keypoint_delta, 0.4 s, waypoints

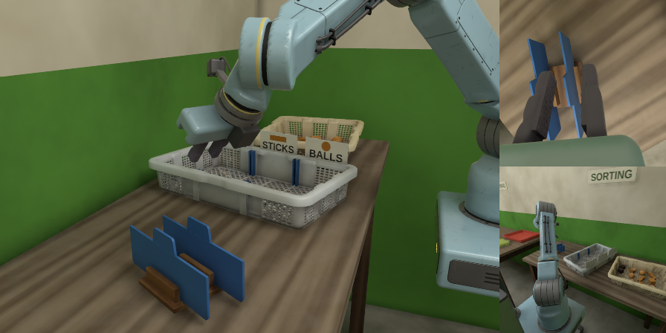R -57 178 653, -43 76 48, 75 1 66, 26. Base. Camera 374, 0 30 95, 100 0 0

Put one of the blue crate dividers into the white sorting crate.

R485591466 B500500500
